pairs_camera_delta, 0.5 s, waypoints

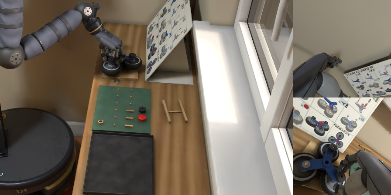R -136 -151 1729, -8 78 63, 98 17 -9, 35, tips 15 22 124, 24 72 125, 7 72 126, -10 40 65, -22 40 57. L 62 -645 1609, -8 78 63, -97 9 -24, 96, tips 15 12 123, 21 -106 124, 4 -106 125, -13 -107 122, -28 -104 102. Camera 1815, 8 -78 -63

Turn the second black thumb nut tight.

R: position x=+0 y=+0 z=+0 rotation rx=+5.2 ry=-48.1 rz=-38.8 grip=+1 thumb thumb_x=+0 thumb_y=+0 thumb_z=+0 index index_x=+0 index_y=+1 index_z=+0 middle middle_x=+0 middle_y=+0 middle_z=+0 ring ring_x=+0 ring_y=+0 ring_z=+1 little little_x=+1 little_y=+0 little_z=+2 | L: position x=+0 y=+1 z=-1 rotation rx=+0.1 ry=+0.0 rz=+0.0
